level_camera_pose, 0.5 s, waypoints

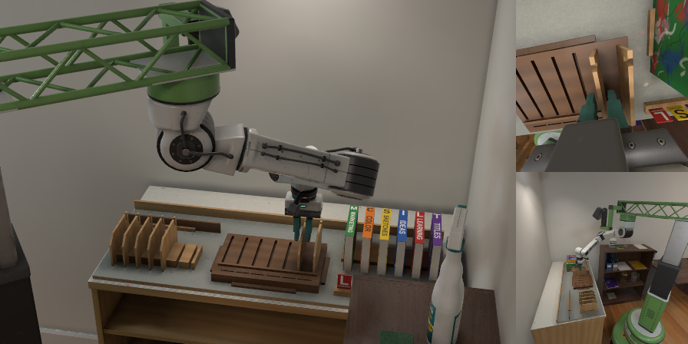R 116 1148 1735, 0 100 -1, 98 0 -18, 20. Base. Camera 1260, 0 48 88, 100 0 0
R529787684500600499598500482020 B500500500

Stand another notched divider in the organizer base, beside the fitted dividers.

R523776684
